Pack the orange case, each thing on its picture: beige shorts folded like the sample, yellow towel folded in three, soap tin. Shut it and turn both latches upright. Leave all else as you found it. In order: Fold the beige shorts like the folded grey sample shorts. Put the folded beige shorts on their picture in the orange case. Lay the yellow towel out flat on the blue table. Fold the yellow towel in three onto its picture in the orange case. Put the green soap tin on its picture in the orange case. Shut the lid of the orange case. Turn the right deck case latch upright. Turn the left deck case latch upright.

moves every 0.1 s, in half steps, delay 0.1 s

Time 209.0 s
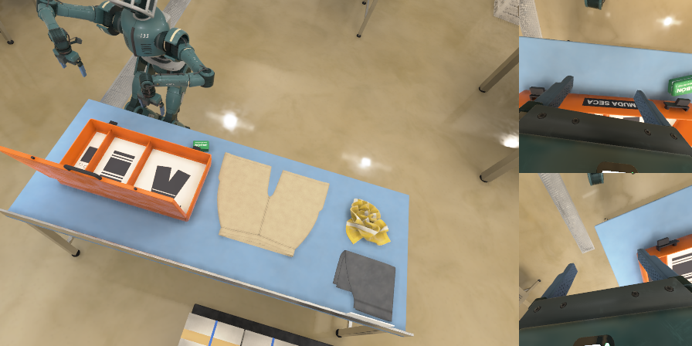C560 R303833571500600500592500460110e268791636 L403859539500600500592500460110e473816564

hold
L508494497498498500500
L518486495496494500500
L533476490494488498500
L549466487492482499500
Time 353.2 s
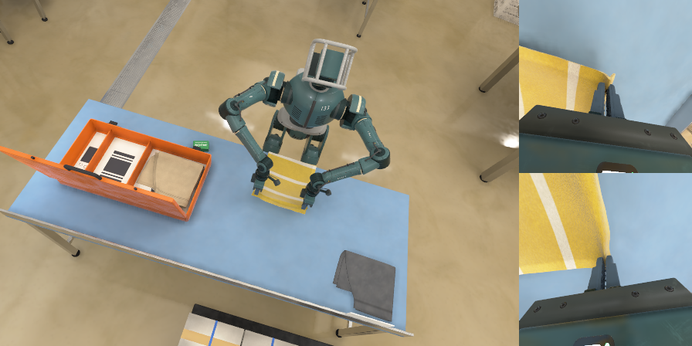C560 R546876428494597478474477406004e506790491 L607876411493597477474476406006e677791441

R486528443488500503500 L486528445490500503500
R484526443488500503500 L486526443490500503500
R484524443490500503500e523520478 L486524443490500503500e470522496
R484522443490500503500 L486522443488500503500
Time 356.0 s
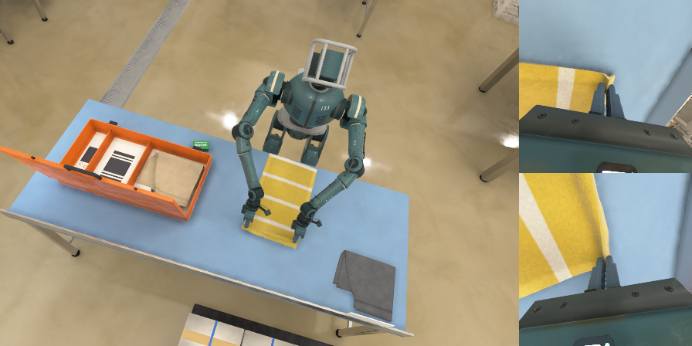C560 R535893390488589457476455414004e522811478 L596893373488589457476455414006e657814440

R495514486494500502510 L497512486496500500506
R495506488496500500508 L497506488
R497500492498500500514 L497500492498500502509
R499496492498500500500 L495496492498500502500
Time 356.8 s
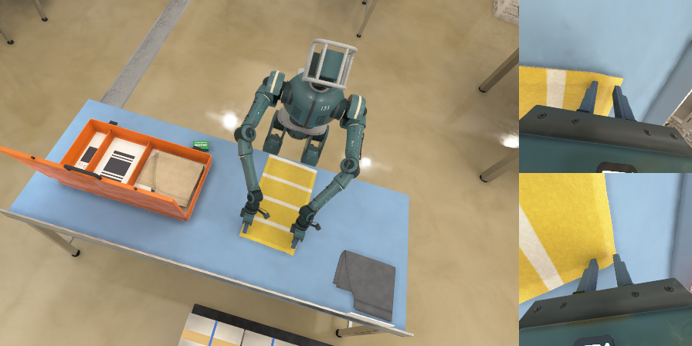C560 R533894385487587453476451416032e525815477 L595894368487587453477451416032e653817441

R497496490498500502504 L497494488498500500504
R497496492498500500500 L497496492
R500496494 L498496494
R500490498 L500490498
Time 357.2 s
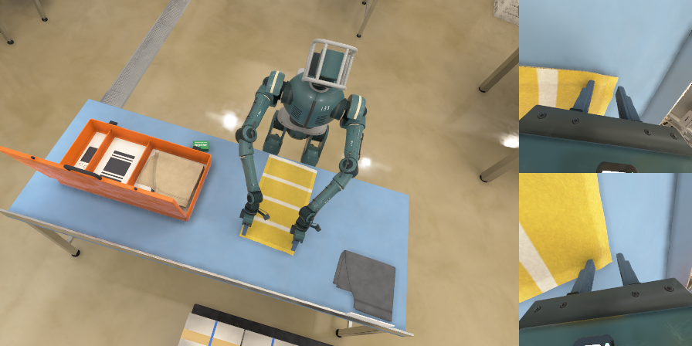C560 R533893383487586451476450417040e527815477 L594893366487587452477450416040e651818442

R502480502500500500506 L500480502498500500506e508476495
R500466506 L502464506
R503454510500500500504 L501454510500500502505
R503448516 L505448516
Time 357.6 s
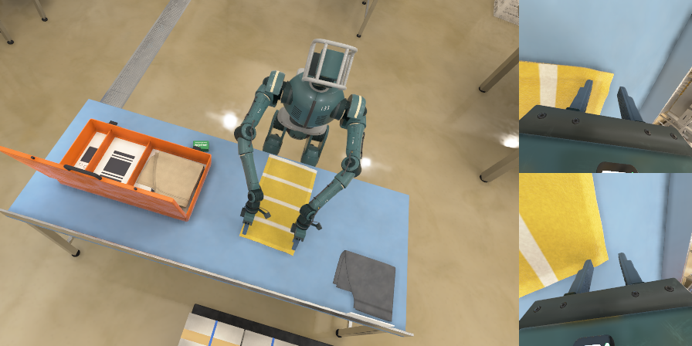C560 R533888384487586451476450417050e525812477 L594887366486586451477449417050e653814441

R508446524502500500503 L506446524504500500500
R510450535510500497500 L508450536510500497500
R515456543514500497500 L511456545516500495504e526454500
R517460549516500497500 L514460551516500495500
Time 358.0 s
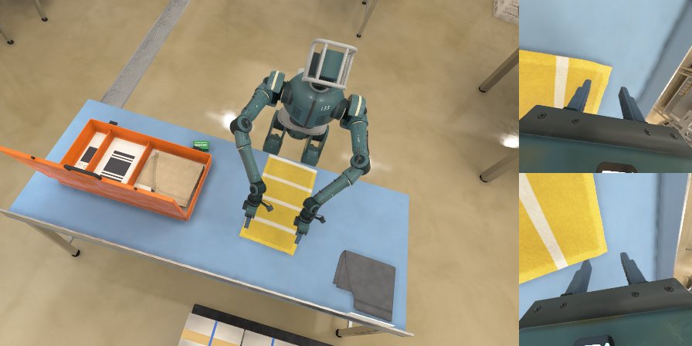C560 R535877390488588455476453415053e519802480 L596877373487589456476454415054e660804440

R520462555518500495505 L516460553516500497503
R520462555518500495500 L516462555518500497500
R520462555516500495500e487460515 L514462555518500497500
R520462555516500495500e489462515 L514462555516500495500
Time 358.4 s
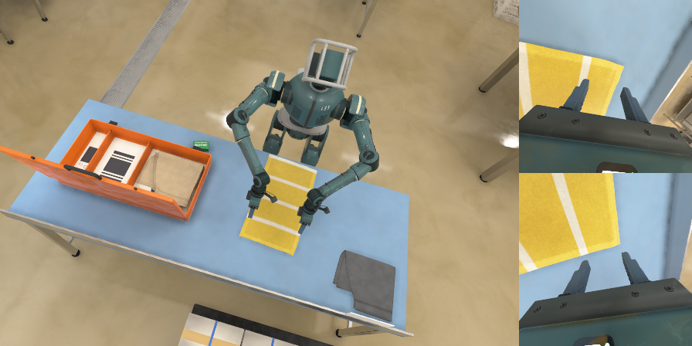C560 R540868401491594466475465410058e515794484 L600868384490594467475465410058e666796440

R520462555518500495504 L516460555516500495505
R520462555518500497500 L514460555518500495500e521468509
R518462553518500497503 L514462555518500497500e521470509
R520462555518500495500 L514462555518500497500e521472509
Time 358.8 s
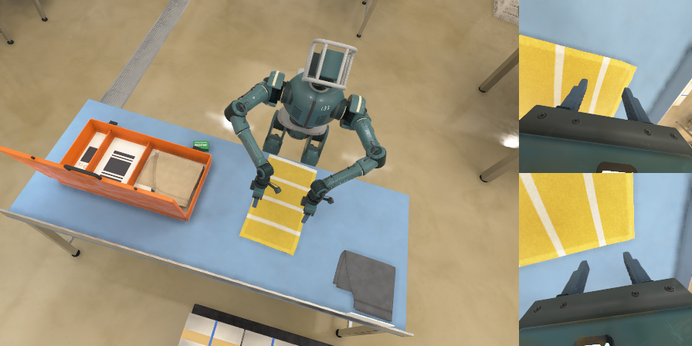C560 R544860414494597478474477406065e512787487 L603859397494597478474477406063e672789441

R520460555516500495500 L516462555518500495504
R520460553516500497500 L516460555516500495500
R518462553516500497504 L516462555516500495500
R517466549516500495500 L513464549516500497500
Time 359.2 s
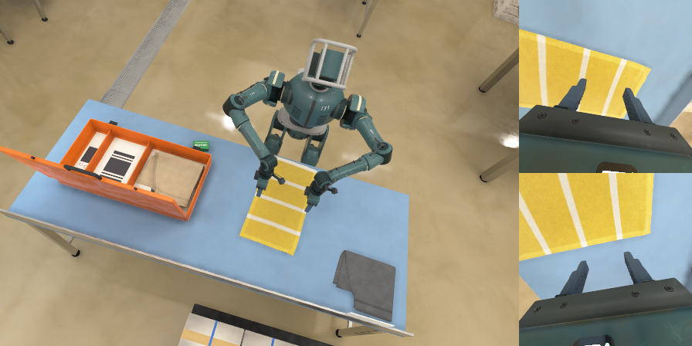C560 R548851425497599489473489404069e510781491 L607851409497599490473489404067e676784443

R515470543514500495500 L511470543514500497503
R512478531510500497500 L508478532510500497500
R507484522508500499500 L505484522508500497500
R505492512 L503492512
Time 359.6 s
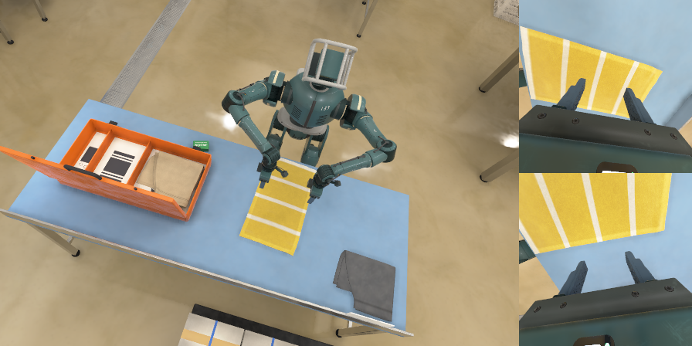C560 R551845434499600498473498404069e508778494 L609845417499600498473498404070e680781444

hold
hold
hold
R498510494 L500510494e496498500
R497522490500502498496 L499522490500500500496
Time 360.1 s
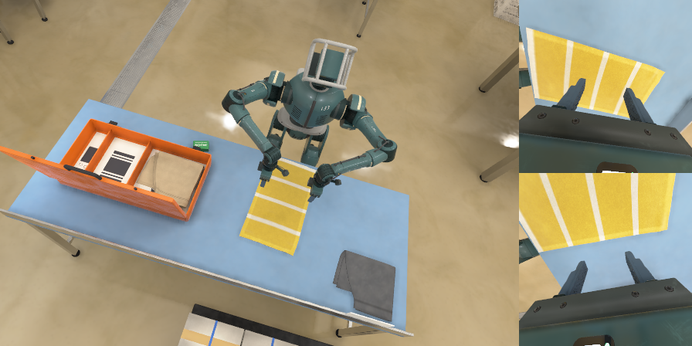C560 R552845435499600499473499404069e508778494 L610844418500600500473500404070e680781445

R495536484 L497534484
R495546480500502500496 L497546480500502500495
R494556476 L496556476
R494562472500502500496 L496562472500502500496
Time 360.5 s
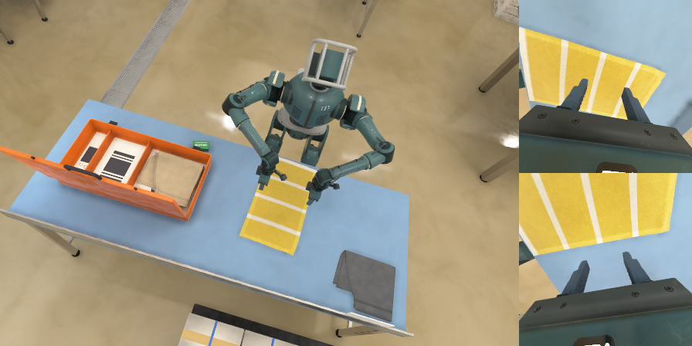C560 R551852431500600500472500404061e509782491 L609851415500600500473500404062e678784443

R492564470 L494564470e477532490
R492564472500502500496e517532479 L494566470500502500496
R492564472e519532479 L496564472
R494564472500502500497 L496566472498502500496
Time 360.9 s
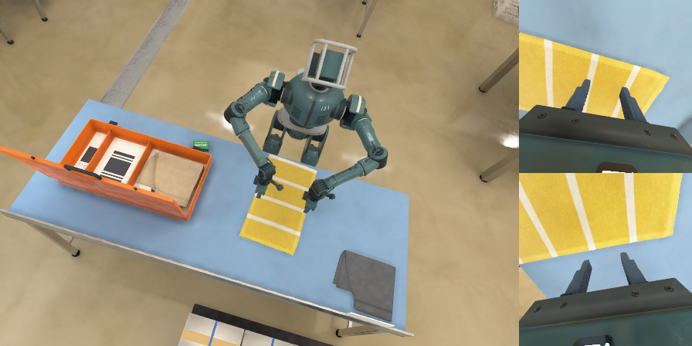C560 R549865425500600500470500404053e512789486 L608865409500600500471500404054e673791441

R494566476 L498566474
R495566480 L497566480500502500500
R497568486 L497568486
R499568492 L499568492
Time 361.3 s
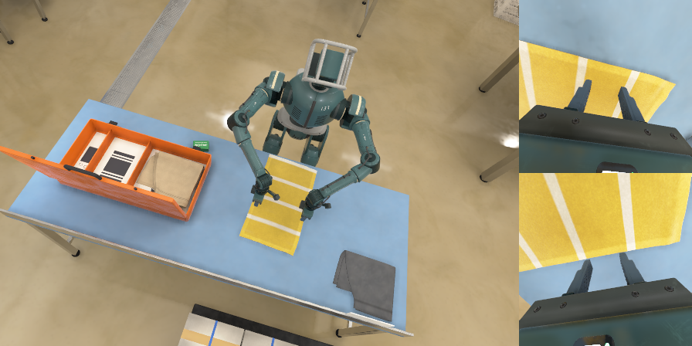C560 R548880420500600500470500405050e516799482 L607879403500600500470500405050e669801439

R500562496 L502562496e484530499
R500554500 L500554498
R500540500 L498540500
R500528500 L500530502
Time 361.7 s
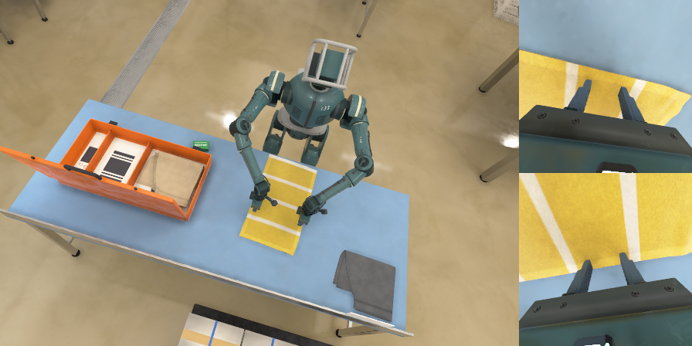C560 R548893419500600500470500405050e519807480 L607893402499600500470500405050e665808439

R500512500 L502512500
L502504500500500498500
hold
R500500500
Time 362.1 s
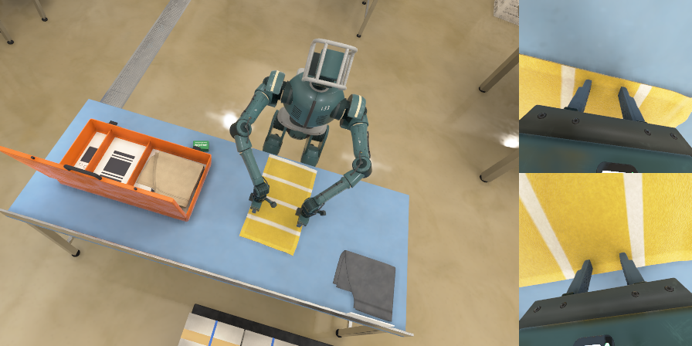C560 R548897419500600500470500405050e519809480 L607897402500600500470500405050e664811439

hold
L498500494
R500502498500500498500 L495502488
L495502486
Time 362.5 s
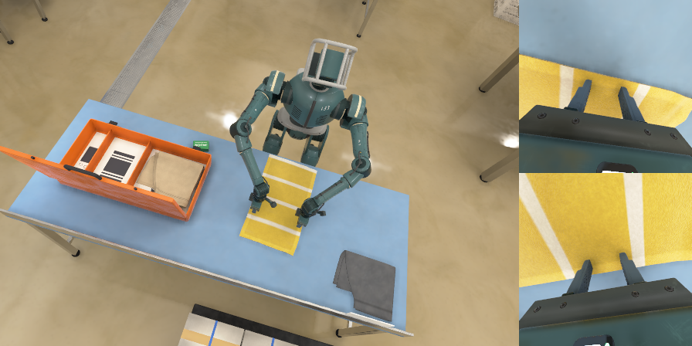C560 R548897419500600500470500405050e519809480 L606897401500600500470500405050e664811439

L495502486
R500500500
hold
hold
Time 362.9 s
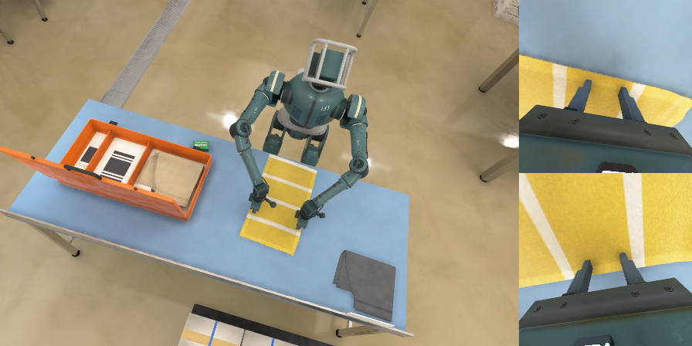C560 R548897419501600500470500405050e519810480 L606897399500600500470500405050e661813440

hold
R500502500
R500504500 L500504500
R500506500 L500506500
R500506500 L500508500
R500508500 L500508500
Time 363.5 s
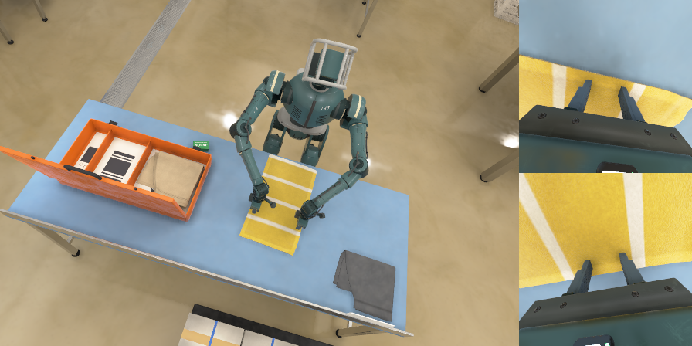C560 R548898419501600500470500405050e519810480 L606898399500600500470500405050e661813440

L500508500
hold
R500508500
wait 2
R500508500500500500495 L500508500500500500496
hold
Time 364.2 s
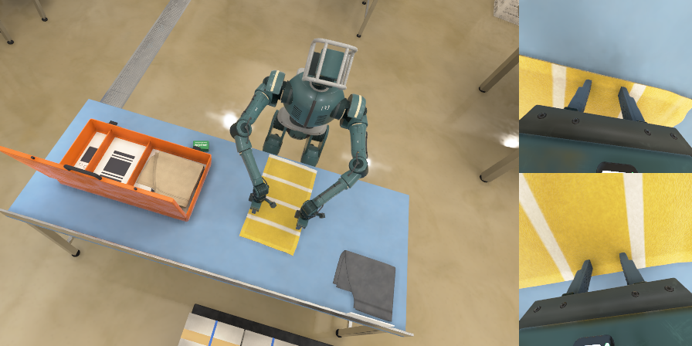C560 R548898419501600500470500405050e520810480 L606898399500600500470500405050e661813440

hold
hold
R500508500500500500496 L500508500500502500495
hold
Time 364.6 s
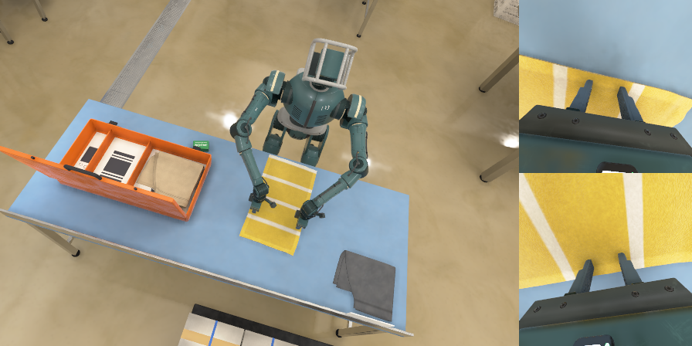C560 R548898419501600500469500405045e520810480 L606898399500600500470500405046e661813440

R500508500500500500497 L502508500500500500500
hold
R500508500500500500497 L502508500500500500495
hold
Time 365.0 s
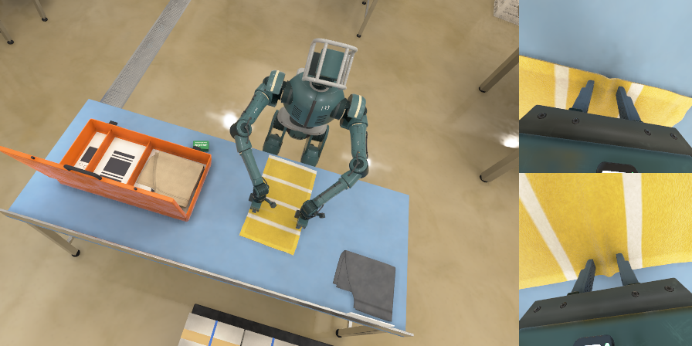C560 R548898419501600499469500405039e520810480 L605898399500600500470499405041e662813440

hold
hold
R500508500502500500496 L500508500500500500495
hold
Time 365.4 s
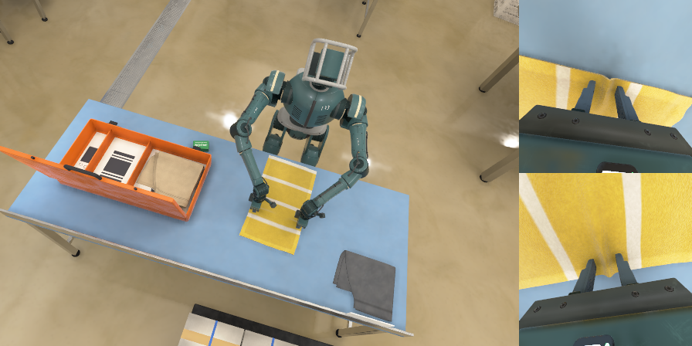C560 R548898419501600499469500405033e520810480 L606898399499600499470499405032e662813440

R500508502500500500497
R500508502500498500490
R500508500500498500497 L502508500502500498496
R500508500500500500505
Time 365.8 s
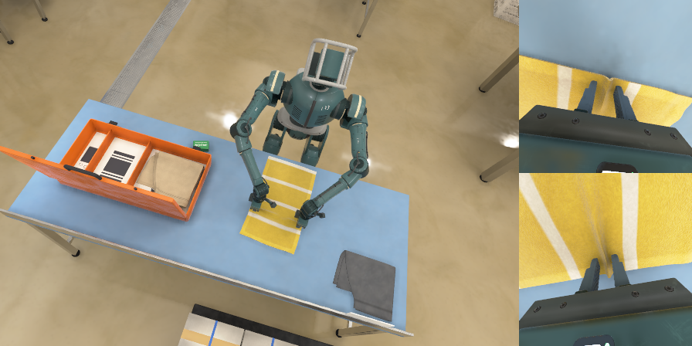C560 R548898419501600500470500405023e520810480 L606898399499600499470499405028e662813440

L500510500500500500500
hold
L502508500
R500510502
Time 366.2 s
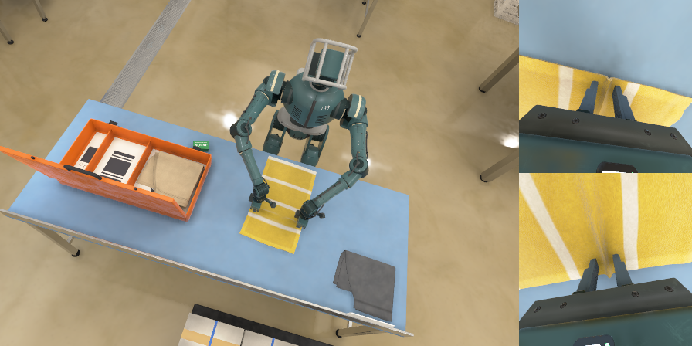C560 R548898419501600499470499405027e520810480 L606898399500600500470499405028e662813440

hold
hold
hold
hold
hold
hold
R500508502
hold
hold
hold
R500510502
hold
hold
hold
hold
hold
hold
hold
R500508502
hold
hold
R500510502
hold
hold
hold
hold
hold
hold
hold
hold
hold
R500508502
hold
hold
R500510502
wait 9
R500508502502500500495 L502510500500500500495
hold
R500510500 L502508500
hold
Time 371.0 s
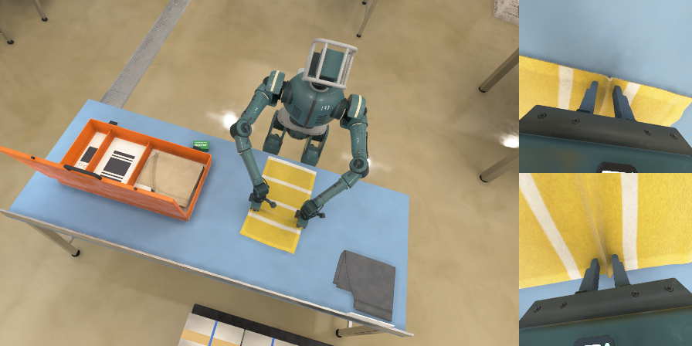C560 R548898419501600500470500405023e520810480 L605898399499600499470499405028e662813440

hold
hold
hold
hold
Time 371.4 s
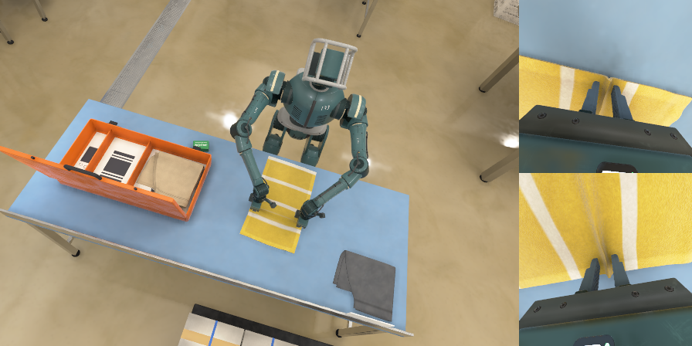C560 R548898419501600500470500405023e520810479 L606898399499600499470499405023e662813440

R500508502500500500496 L500510500502500498495
hold
R498510500 L500508500
R498508500500500500497 L502508500500500500500
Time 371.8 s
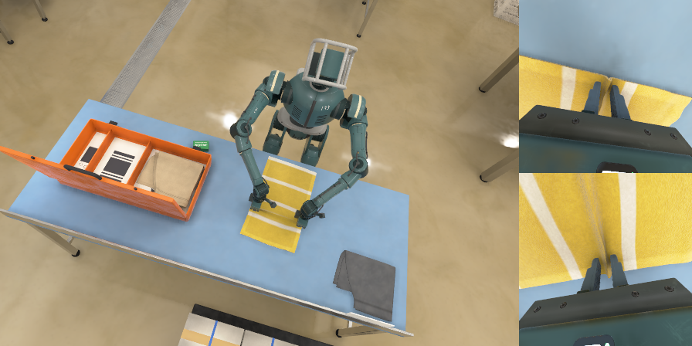C560 R548898419501600500470500405019e520810480 L606898399500600500470500405018e661813440

R498508500500500500495 L500508500500500500495
hold
R500510500502500500493 L500508500500500500493
R500510500502500500493 L500508500500500500493
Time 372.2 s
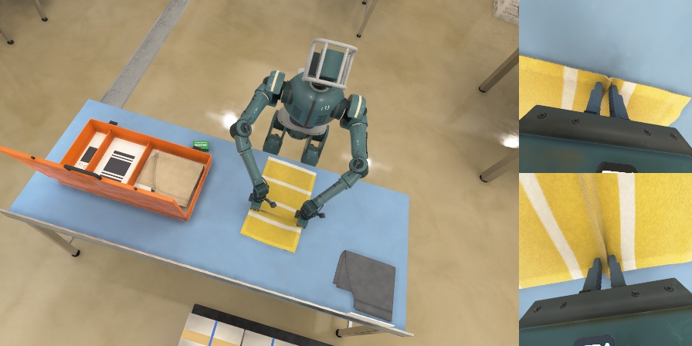C560 R548898419501600499470500405011e519810480 L606898399500600500470500405010e662813440

hold
hold
hold
hold
R500508502
hold
R500510502
hold
hold
hold
hold
L502510500
hold
L502508500
hold
hold
hold
hold
R500508502
hold
R500510502
hold
hold
hold
hold
hold
hold
hold
hold
hold
hold
hold
hold
hold
R500508502
hold
R500510502
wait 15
R500508502
hold
R500510502
hold
hold
R500498504 L500498502
R500484504 L500484502
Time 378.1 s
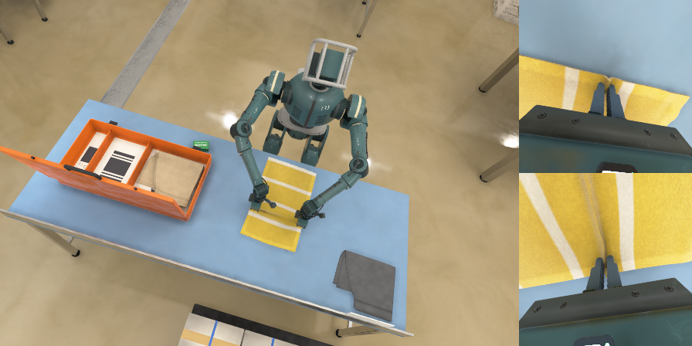C560 R548898418501600500470500405007e520810480 L605898399500600500470499405006e662813440

R500462502500502502500 L500464502500502500500
R500442502500502502495 L502446502
R500432506 L502432506502502500500
R501424512 L501424512
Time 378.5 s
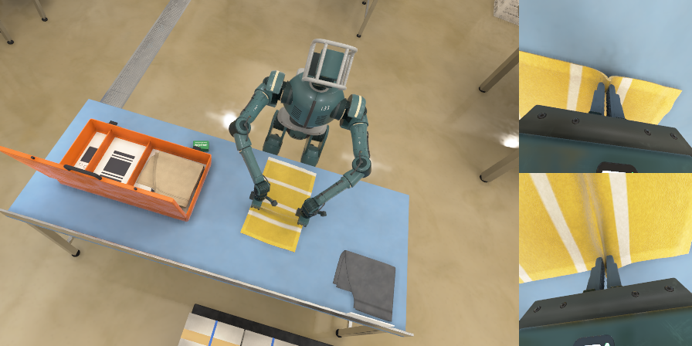C560 R548891419500600500469500405005e518806480 L606891399500600499469499405006e664809439

R503420516 L501420516e520444503
R503420516 L503420520
R503422518 L505420520
R503422518 L503422520
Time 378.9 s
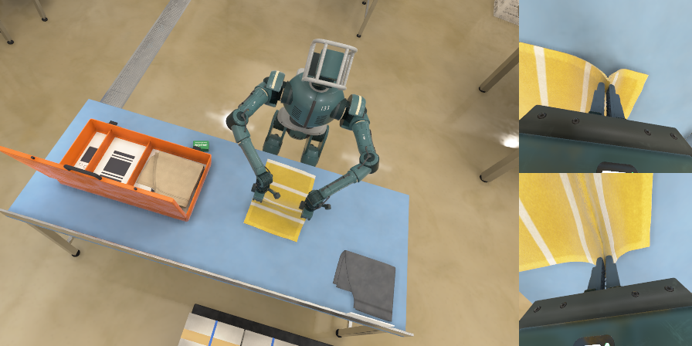C560 R548874422500600500469500405004e514795484 L606874403500600500468500405006e669798440

R505422518e491452519 L503422520500498500500
R503420518 L501420520
R503420518500498500500 L503420520
R503422518 L503422520e513458513
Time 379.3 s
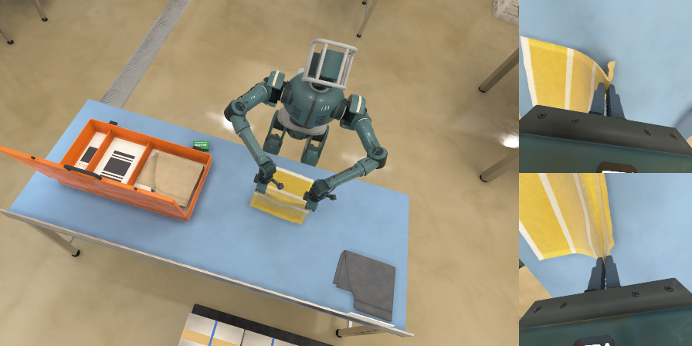C560 R549856426500600500469500405004e511785488 L607856407500600500469500405006e674789441

R499422514502496500500 L501422520502496500500e507456514
R495422510502494502500 L498422522502494500500e503460514
R493422509500494500500 L496422522500494500500e501462514
R493422509500494500500 L493422521500494500500e499464514
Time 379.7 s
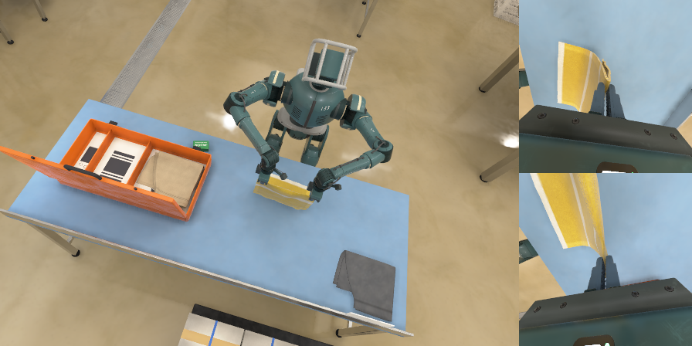C560 R549839429500600500472500404004e510778492 L608839412500600500471501404006e676780444

R493420509500494500500 L493420521500494500500e497464514
R492424507500492500500 L496422522500492500500e495466514
R488432501500490502500 L492430523500490500500e493468517
R483438493502486506500 L486438523502486502500e491472515
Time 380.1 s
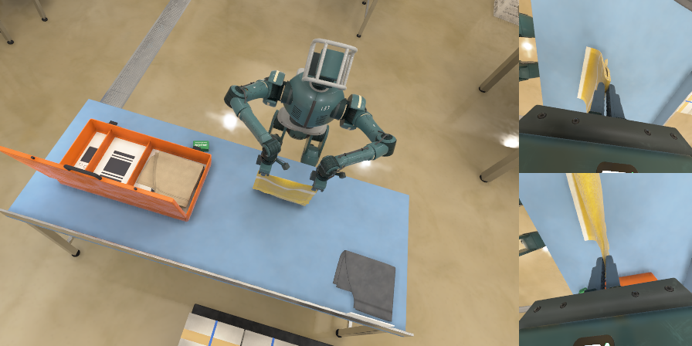C560 R547822431500600500477500403004e511771496 L607822417500600500476500403006e675772447

R477450482503480510500 L482450523502480504500e491476513
R472460474501476512500 L477460522500476506500e493480511
R470468470501474512500 L473466522501474508500e491480511
R470472470501472512500 L472470524503474508500
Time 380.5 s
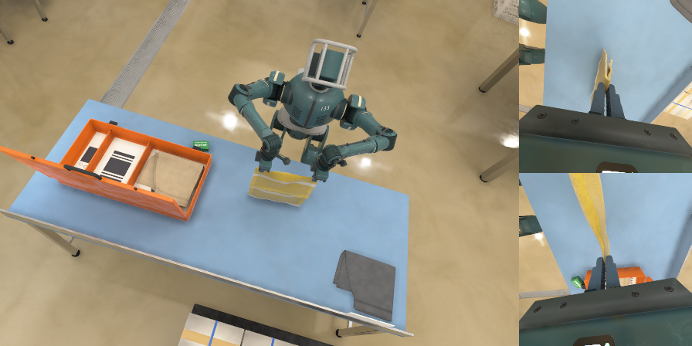C560 R543811428494600501490500401004e515768494 L603811422497600500490500400006e673767450

R470478470499474512500 L470476524500474506500
R472482470499474514500 L470482524500474506500
R474486470499474514500 L468484524500476506500
R476486470497474512500 L467484522499476508500
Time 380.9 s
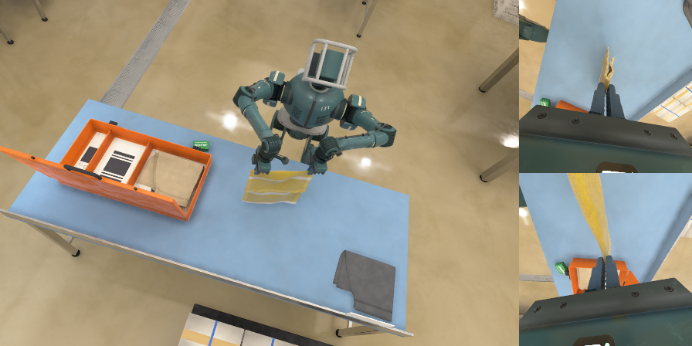C560 R536805421485599499509500400004e521767491 L597805427492600500510500400006e671763452

R478486469497472512500 L465484522499474508500
R480484471497472512500 L463484523498474506500e481480513
R480484471497474512500 L461484523498474506500e479478515
R480484471495474512500 L461484523498474506500e479480515
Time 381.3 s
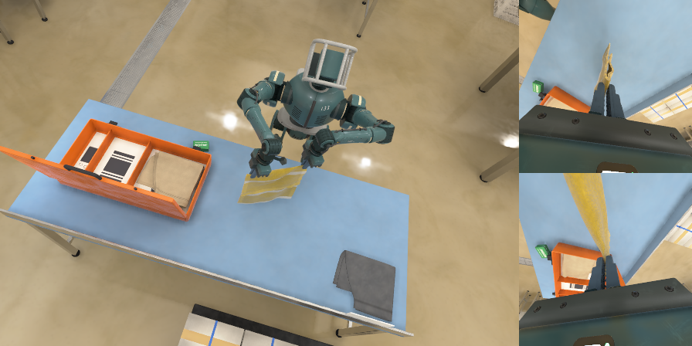C560 R531802415477597493529500404004e525767489 L589802432488599497529500404006e668760455

R482486471495474512500 L461484521498474506500e477482516
R484484473493474511500 L459486521496474506500
R486484473493474511500 L457484521496476506500
R486484475493474511500 L457484521498476506500
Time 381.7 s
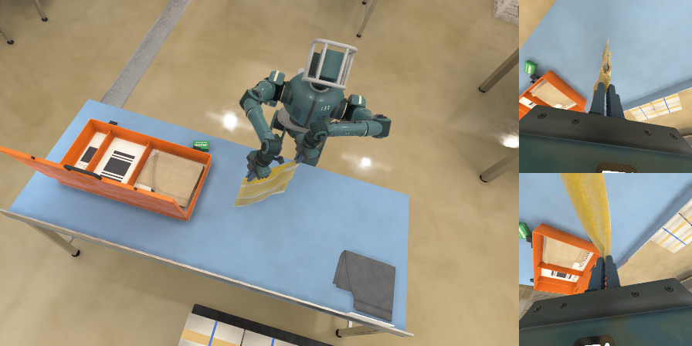C560 R527799409471594485547500412004e527767488 L581799437484598492547500412006e662756458

R488484475493472511500 L457484519496474506500
R488484475493474511500 L457484517496474506500
R491486479493476509500 L459486517496478504500e464484525
R491488483492480507500 L465488514496482504500e466486524
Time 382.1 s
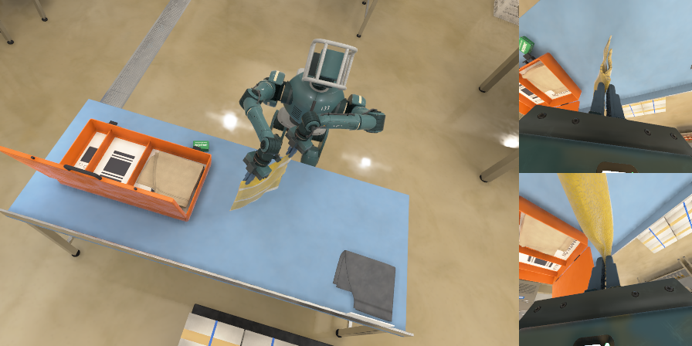C560 R524795403467591474563500422004e527766488 L571796441482597486563500422006e655753462

R493492486494484504500 L473490510498486504500e475492518
R495494490496488504500 L480492505498490502500e481494511
R500496494 L490496503498494502500
hold
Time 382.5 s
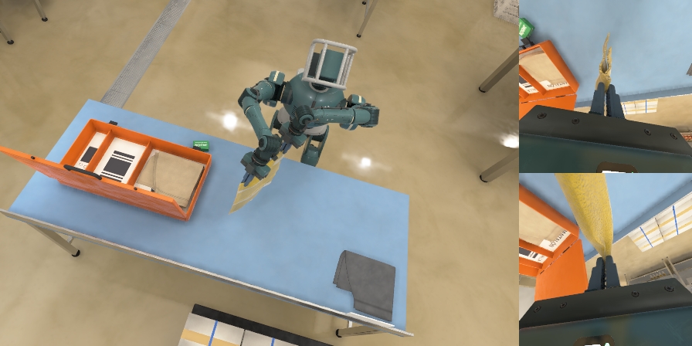C560 R523793400467588466572500431004e525766489 L565793444482597482571500430006e649750466

L502500500500500500500
hold
hold
hold
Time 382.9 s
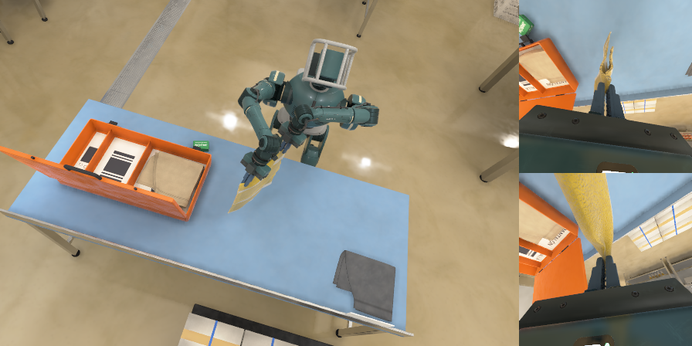C560 R523793400467588466572500431004e526766489 L565793444482597481572500431006e649750466

hold
R500494500 L500496500
R500480500e502480500 L500482500e498482500
R500464500e502462500 L500464502e498464500
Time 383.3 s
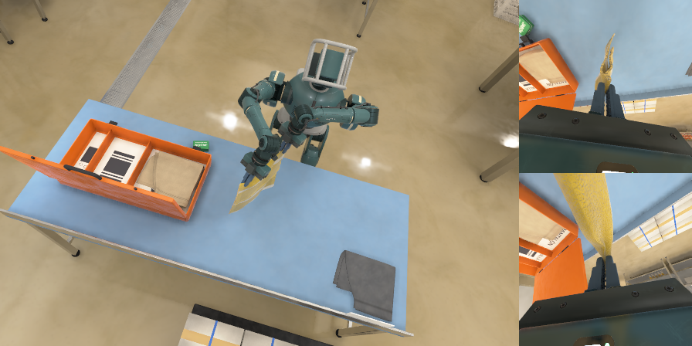C560 R523793400467588466572500431004e526766489 L565793444482597481572500431006e649750466

R500454500e502456500 L500454502e498456500
R500454500500498500500e502458500 L500454500e498458500
R500462500e498460500 L500460500e500460500
R500476500e494468500 L500476500e502468498
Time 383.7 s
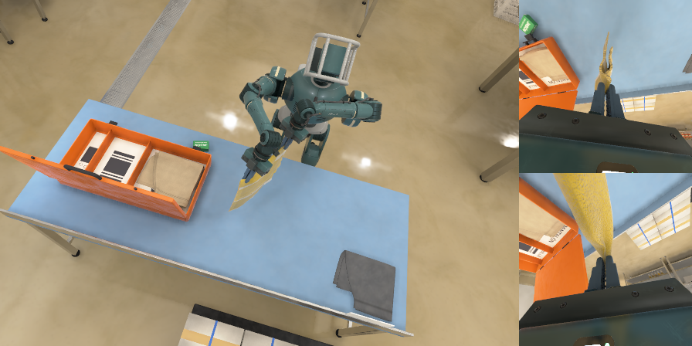C560 R523784400467588466572500431004e526757489 L565784444482597481572500431006e648742467

hold
hold
hold
hold
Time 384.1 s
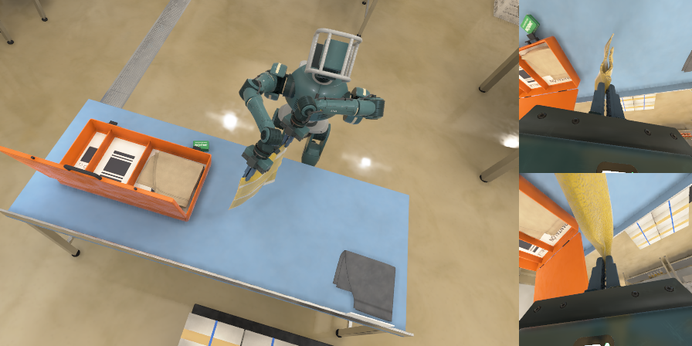C560 R523781400467588466573500431004e526754489 L565781444482597481572500431006e649738466

hold
hold
hold
hold
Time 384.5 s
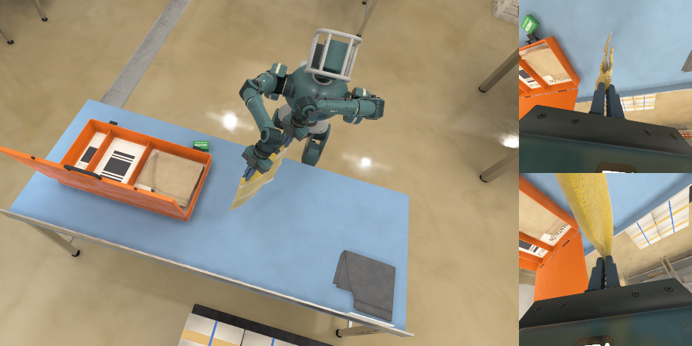C560 R523781400467588466573500431004e526754489 L565781444482597481572500431006e649738466

hold
hold
hold
hold
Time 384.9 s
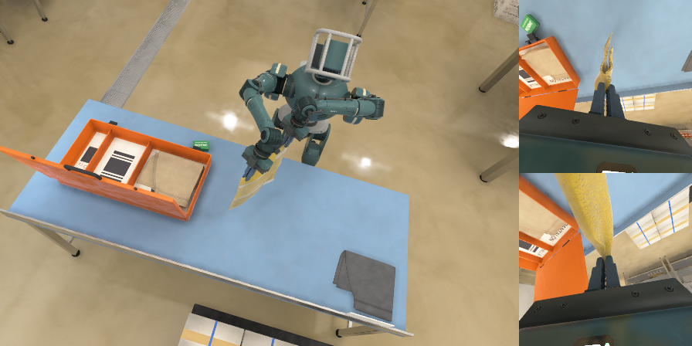C560 R523781400467588466573500431004e526754489 L565781444482597481572500431006e649738466

hold
hold
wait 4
B499498500
B499496501
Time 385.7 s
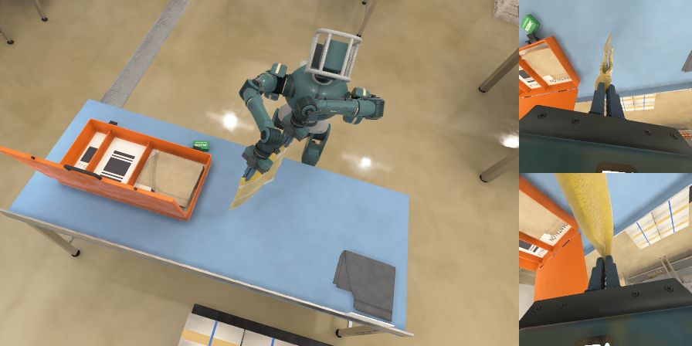C560 R523781400467588466573500431004e526754489 L565781444482597481572500431006e649738466

B498495502
R498500500 B498494502
B498492502
B498490503
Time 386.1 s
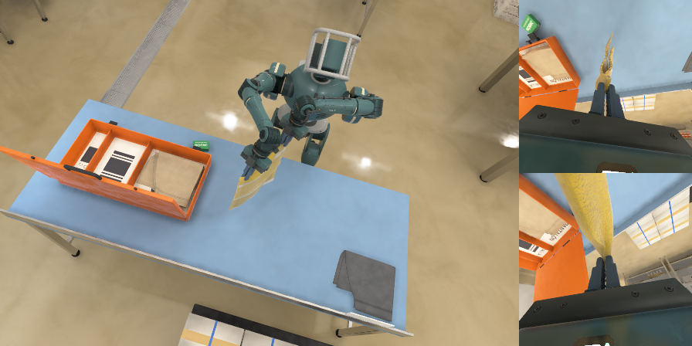C560 R522781401467588466573500431004e524754490 L564781445482597481572500431006e647738468

B497489503
B496487504
B496486504
B496484505
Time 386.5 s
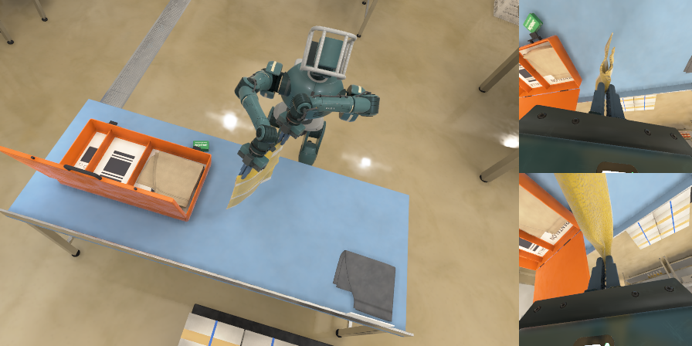C560 R519781402468588465573500432004e520754491 L560781447482597481573500432006e644738470

B496483505
B495481505
B494480506
B494479506
